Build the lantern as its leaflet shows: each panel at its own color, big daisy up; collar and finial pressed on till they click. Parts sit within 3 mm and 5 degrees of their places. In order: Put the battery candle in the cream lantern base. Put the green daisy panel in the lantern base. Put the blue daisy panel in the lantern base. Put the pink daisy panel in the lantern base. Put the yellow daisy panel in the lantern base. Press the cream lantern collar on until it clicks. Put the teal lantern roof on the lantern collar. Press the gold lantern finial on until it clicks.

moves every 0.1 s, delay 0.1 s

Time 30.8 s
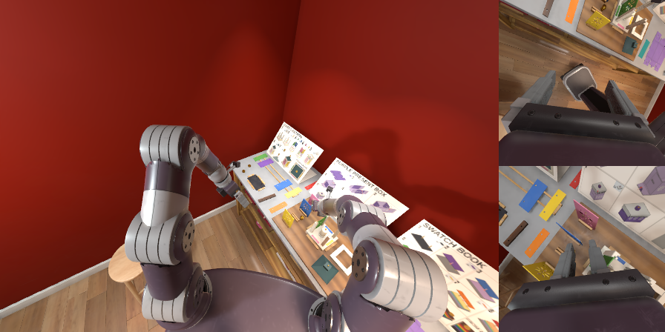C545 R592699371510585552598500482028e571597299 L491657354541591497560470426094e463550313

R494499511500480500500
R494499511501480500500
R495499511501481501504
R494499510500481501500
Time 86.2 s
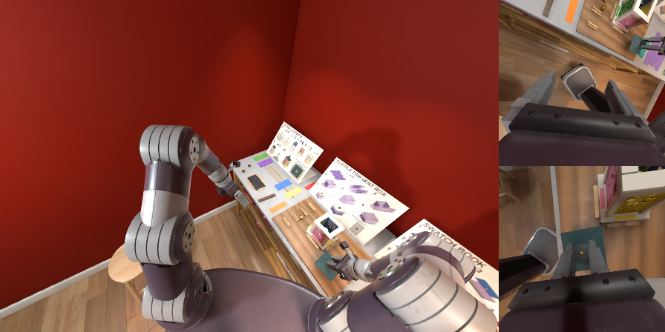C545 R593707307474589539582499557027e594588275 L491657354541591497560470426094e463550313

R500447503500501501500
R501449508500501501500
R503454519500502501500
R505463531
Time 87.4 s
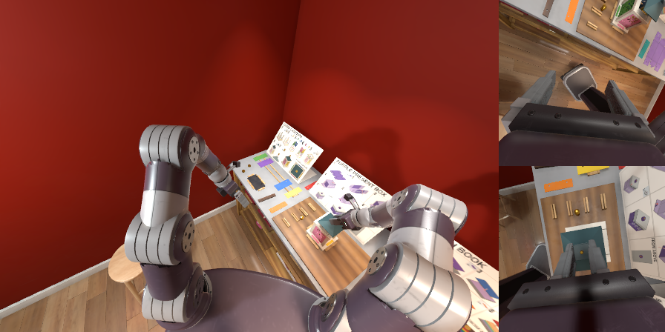C545 R601686346476588540586501551027e591576294 L491657354541591497560471426094e463550312

R501510503
hold
hold
hold
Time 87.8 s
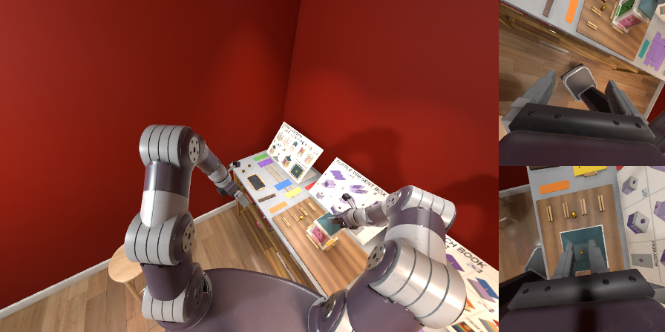C545 R601689348476588541586500550027e592579295 L491657354541591497560471426094e463550312

hold
R500501499
R500501498
R500501498
R499501499
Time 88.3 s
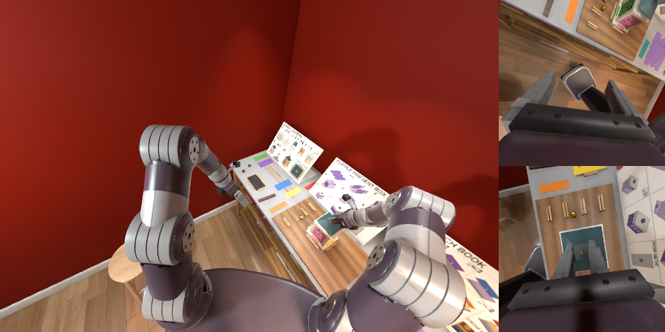C545 R601689347476588541586500550027e592579295 L491657354541591497560471426094e463550312

R499503499
R499503499
R499503499
R499503499
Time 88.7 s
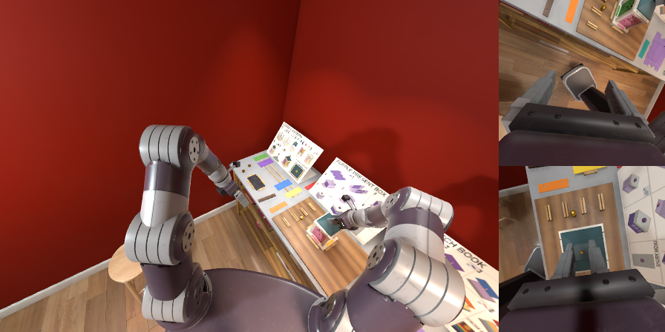C545 R601691347476588541586500550027e592581296 L491657354541591497560471426094e463550312

R499503499
R500503498
hold
hold
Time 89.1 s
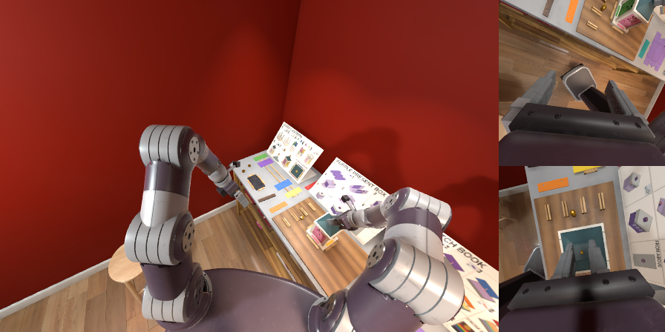C545 R602692347476588541586501550027e593582296 L491657354541591497560471426094e463550312

hold
R499501499500500499515
hold
R499501499
hold
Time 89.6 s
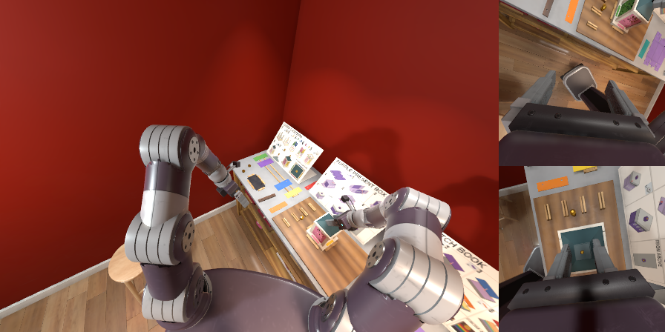C545 R601692347476588540587500550042e593582296 L491657354541591497560470426094e463550313

R499494499
R499485499
R499478500500505500500
R498476502499512499500
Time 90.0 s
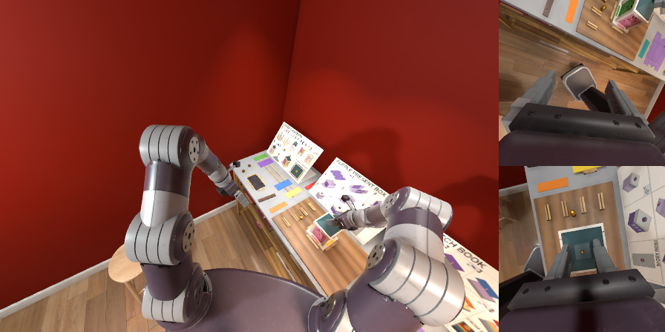C545 R601689347477588541587500550042e591578295 L491657354541591497560471426094e463550312

R494481507498516498500
R489491513497518498500
R486501516497519499500
R486508516497520499500
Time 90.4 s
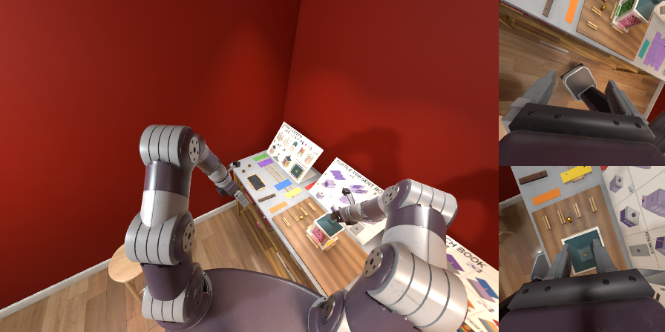C545 R599683352489590542596499528042e584573297 L491657354541591497560471426094e463550313

R486511516498520499500
R486512515499519499500
R486512514499519499500
R485512515500519500500
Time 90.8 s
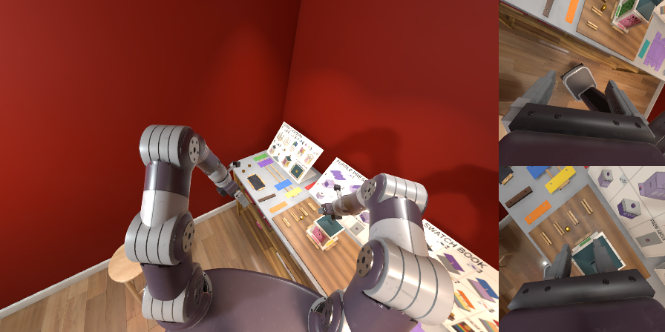C545 R594688357500592540600498503042e578575301 L491657354541591497560471426094e463550312

R486513516501519500500
R486514515501519500500
R487515514501520499500
R488516513502520499500
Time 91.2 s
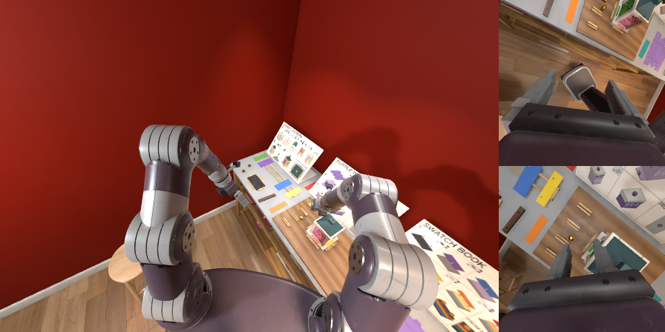C545 R588695365513592538596498472042e569583309 L491657354541591497560471426094e463550312

R489517511503519499500
R491518510504519499500
R492519509505519498500
R493520508505518497500
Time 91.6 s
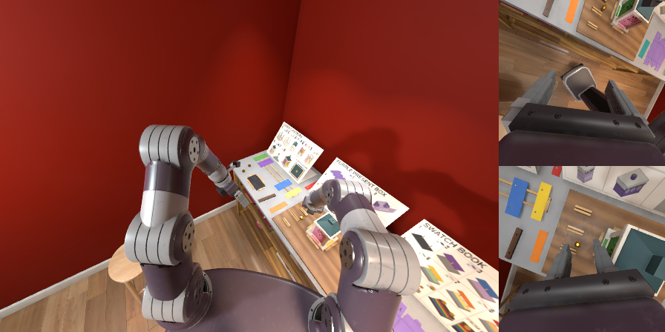C545 R584702370525590536584498446042e562594312 L491657354541591497560471426094e463550312

R495522506505518497500
R497523504506518496500
R499522503506518496500
R499521502505517496500
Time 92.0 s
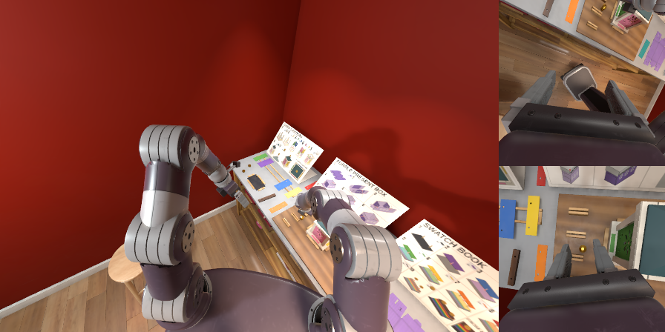C545 R582712372539586533567499426042e556607313 L491657354541591497560471426094e463550312

R500518501504514496500
R501514499503511496500
R501508498503507498500
R501504499
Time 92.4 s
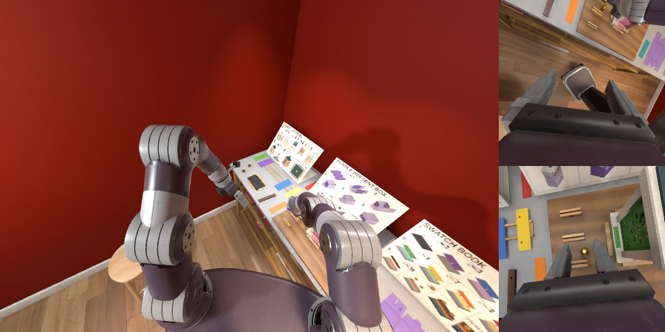C545 R582719373548583529552499415042e554615314 L491657354541591497560471426094e463550312

hold
hold
hold
R500499499
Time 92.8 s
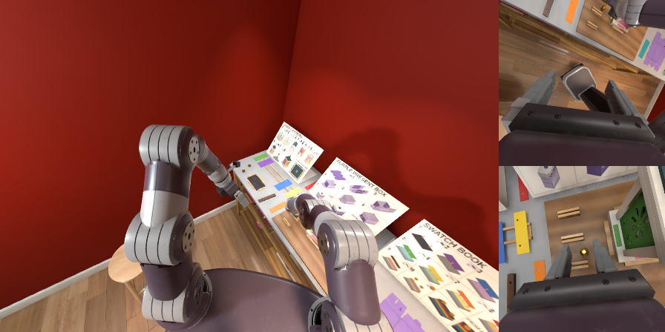C545 R582720373549582529550500413042e553617314 L491657354541591497560470426094e463550312

hold
R501499498
hold
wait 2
R502508500500500500495
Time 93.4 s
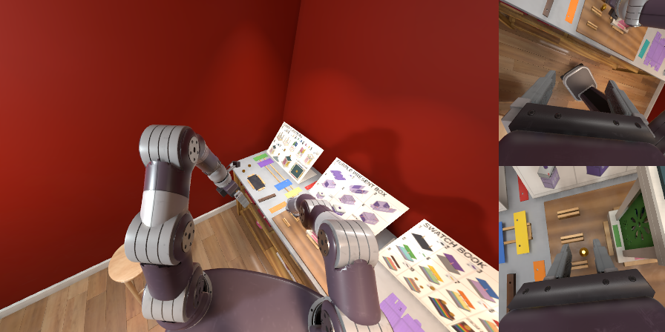C545 R582720373549582529550500413042e553617314 L491657354541591497560470426094e463550312

R503518500500500500490
R503524499
R501524499
R500518499
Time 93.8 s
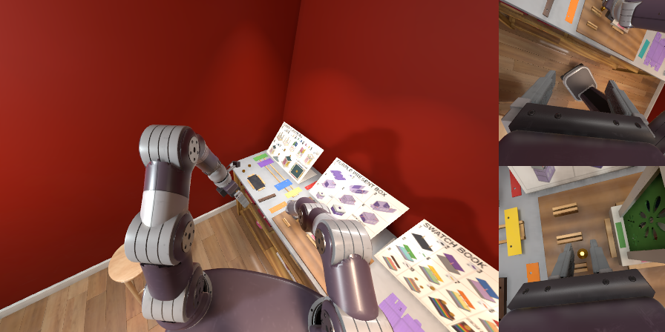C545 R583729373550582528550500413032e554626315 L491657354541591497560471426094e463550312

R499510499
R500504499
hold
hold
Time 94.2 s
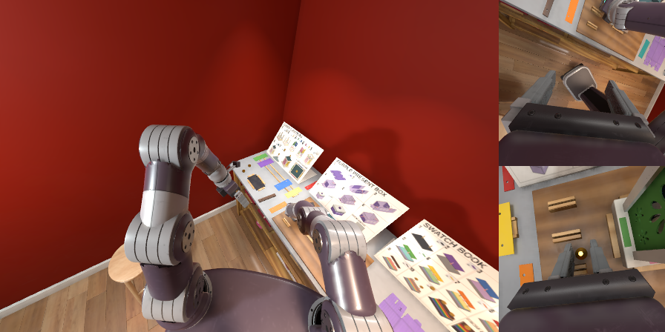C545 R584732373549582529550500413032e554629315 L491657354541591497560470426094e463550312

R500499499500500500468
hold
hold
hold
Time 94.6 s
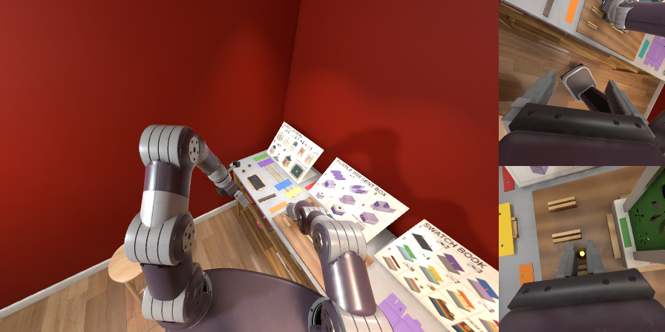C545 R583732373550582529550500413021e554629315 L491657354541591497560470426094e463550312

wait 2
R500490498
R500479498
R500464500
R500455499
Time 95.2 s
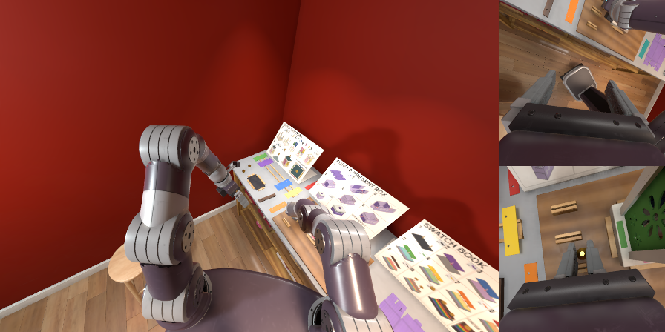C545 R583725373549582529550501414021e554621314 L491657354541591497560470426094e463550312

R501448498
R504446495
R509447490
R513450484
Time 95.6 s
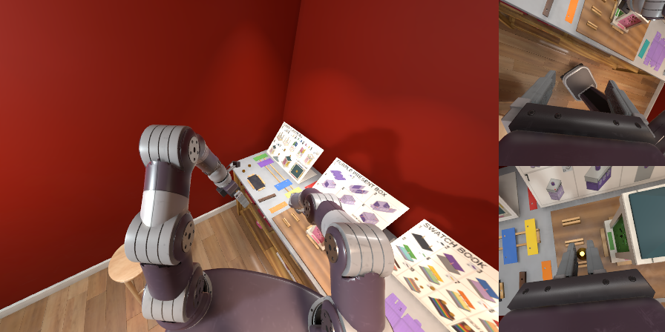C545 R584706372549582530550501414021e554606312 L491657354541591497560470426094e463550312

R519454478
R524458472
R527465467
R529471464
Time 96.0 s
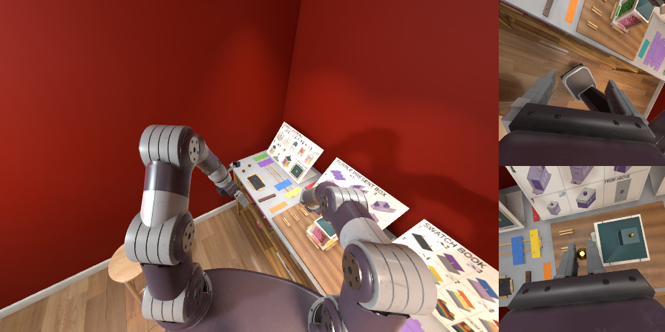C545 R593687361549582530550501414021e560584301 L491657354541591497560470426094e463550312

R530475464
R528480467
R519492477
R510504487
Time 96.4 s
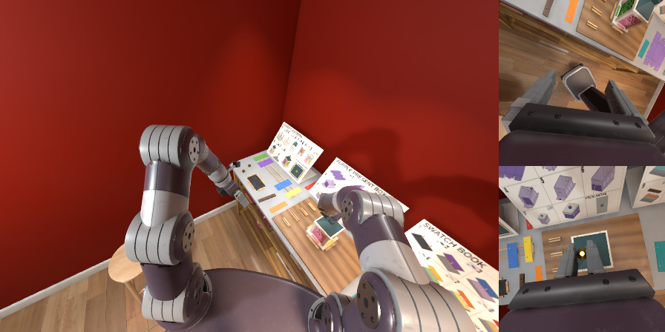C545 R604679348549582529550501414021e564577291 L491657354541591497560470426094e463550313

R504507495
R501504498500500499500
hold
hold
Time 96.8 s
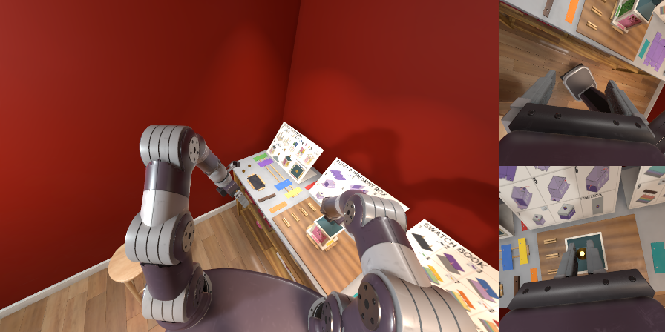C545 R605682347550582529550500413021e565578291 L491657354541591497560470426094e463550312

R499498499
hold
hold
hold
R500499499
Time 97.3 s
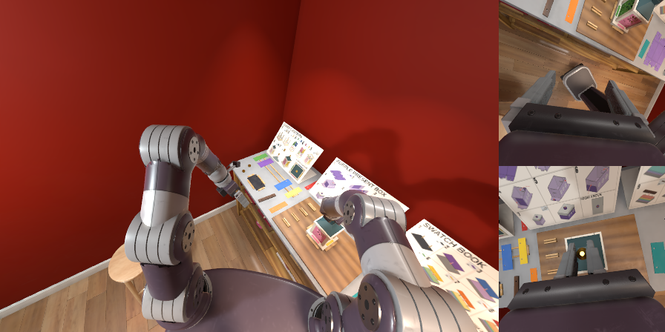C545 R605682347550582529550500413021e565578291 L491657354541591497560470426094e463550312

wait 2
R501500500499500500500
hold
R501501500
hold
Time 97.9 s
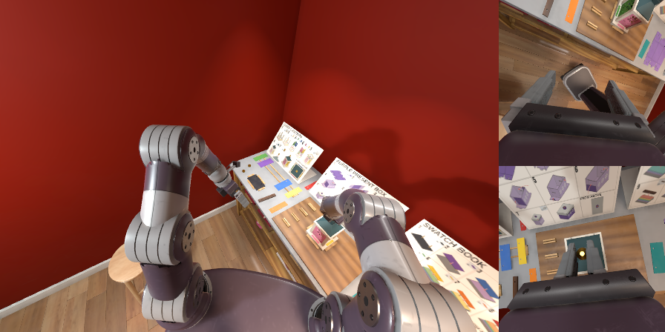C545 R605682347550582528550499413021e565578292 L491657354541591497560470426094e463550313

R500502499
R500503499
R500504499
R500505499
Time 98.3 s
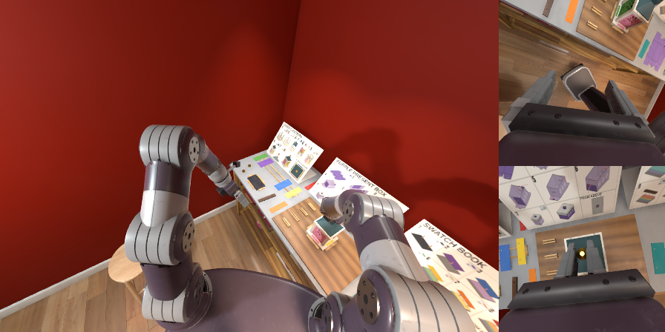C545 R605683348550582528550499413021e565580292 L491657354541591497560471426094e463550313

hold
R500503499
hold
hold
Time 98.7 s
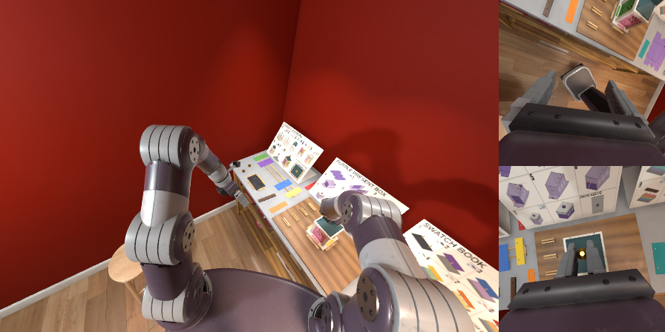C545 R605685347550582528550499413021e565581292 L491657354541591497560470426094e463550312

R500501499
R500503499
R500505499
R501508500
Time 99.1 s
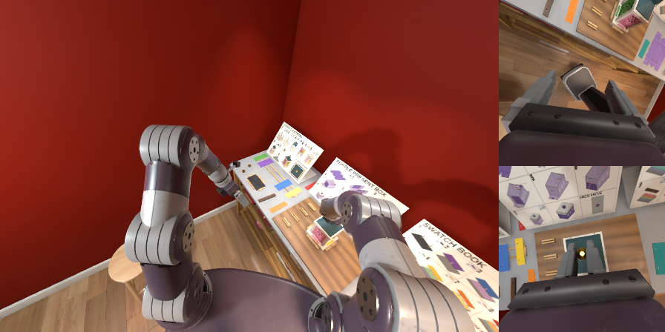C544 R606685348550582528550499413021e566582293 L491657354541591497560471426094e464550313

R502510500
R502510500
R502510500
hold
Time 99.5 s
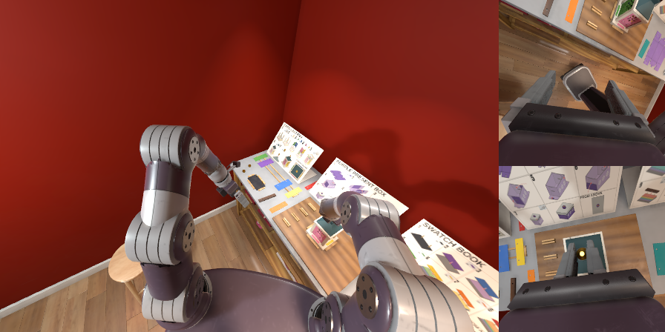C544 R606686349550581529550499413021e566582294 L491657355542591497560471426094e464550314

R502507500
R501503499
R500501499
R500499499
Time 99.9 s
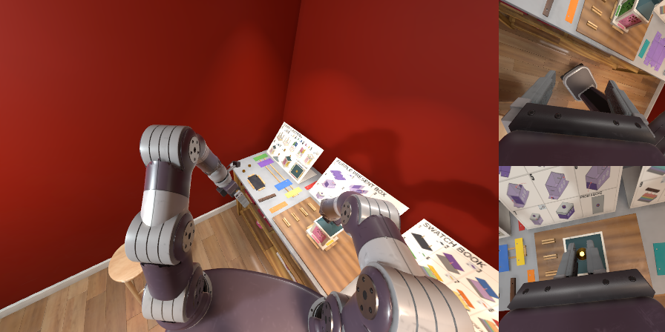C544 R606686348550582528550499413021e566582293 L491657355541591497560470426094e464550313

R499497499
R499495498
R499495498
R500496498
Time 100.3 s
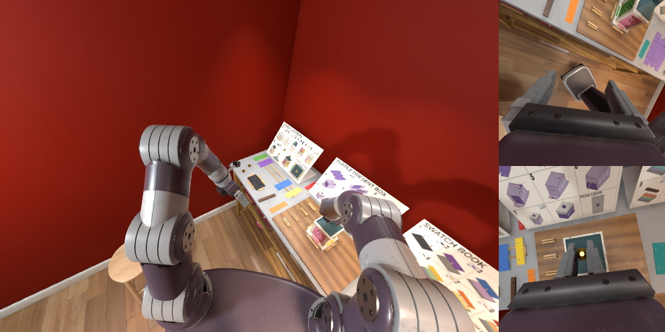C545 R605685347550582528550499413021e565581292 L491657354541591497560470426094e463550312

R500498499
hold
hold
hold
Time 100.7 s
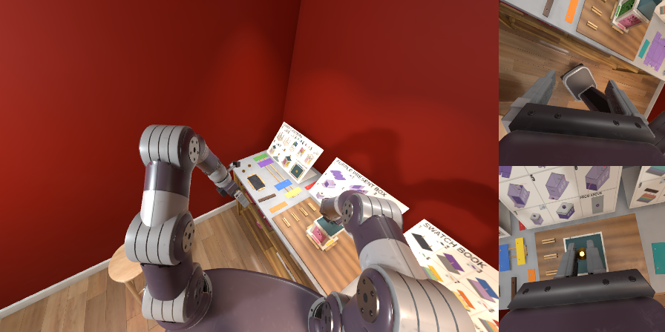C545 R605684347550582528550499413021e565580292 L491657354541591497560470426094e463550312

hold
R499501499
R499503499
R500504499
R500502499500500500515
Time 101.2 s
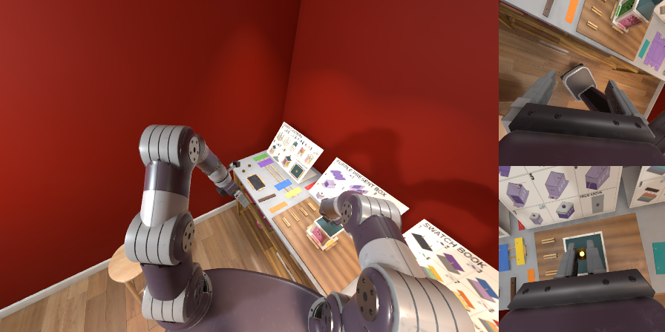C545 R605686348550582528550499413021e565582293 L491657354541591497560470426094e463550312

hold
hold
hold
hold
R499492498
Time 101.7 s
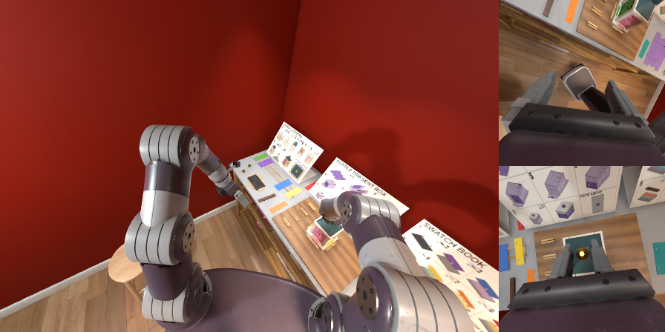C545 R605686348550582528550499413036e565582293 L491657354541591497560470426094e463550312

R498484498
R493476495
R486473490
R476472486
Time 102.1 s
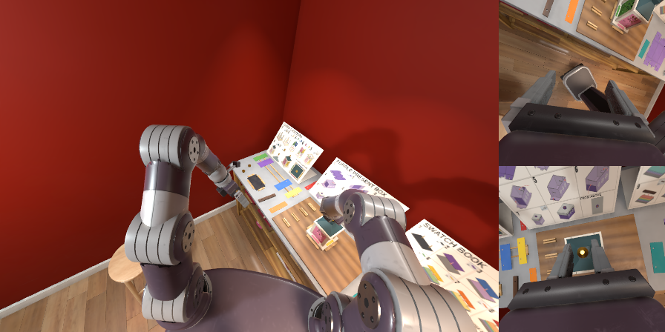C545 R603679346550582528550499414036e563574289 L491657354541591497560470426094e463550312

R469476481
R467480480e484476486 Le500501501
R470482482e487476491 Le500500500
R478487487e491480496 Le500500499
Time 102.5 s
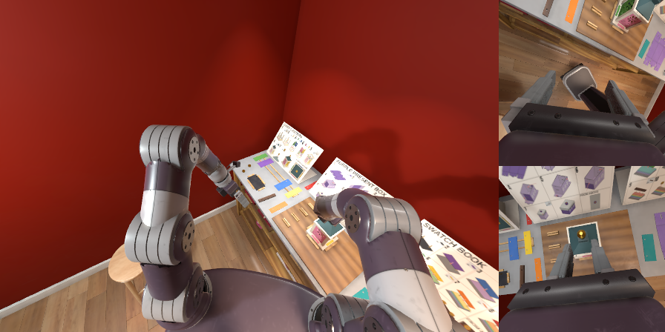C545 R593670340550582529550499414036e558567283 L491657354541591497560470426094e463550313

R485492491499500501500e494486499 Le500501498
R492496495e497493501
Re499497501
R500500498
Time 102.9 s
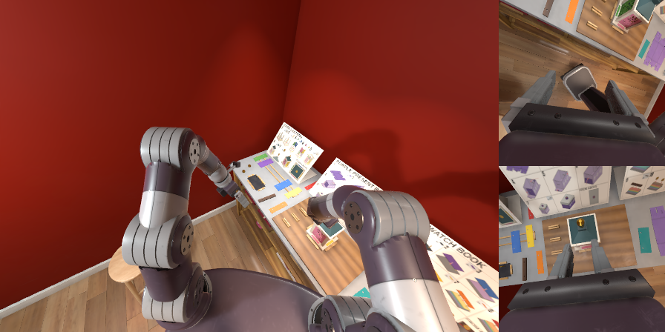C545 R586666337550582528550499414036e555561282 L491657354541591497560470426094e463551312

hold
hold
hold
hold
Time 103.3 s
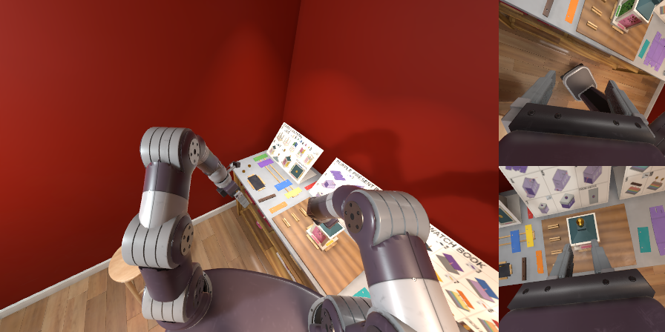C545 R586667336549582528550499414036e555561282 L491657354541591497560470426094e463551312

hold
hold
hold
hold
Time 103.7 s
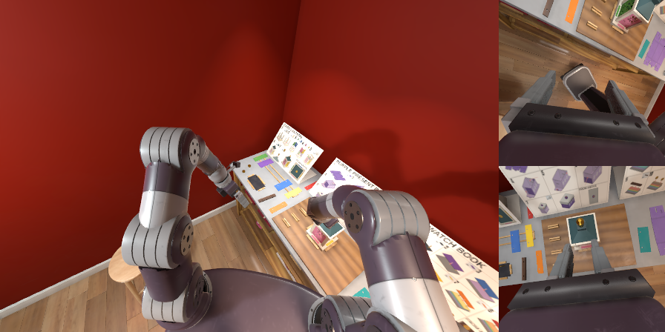C545 R586667336549582528550499414036e555561282 L491657354541591497560470426094e463551312

done
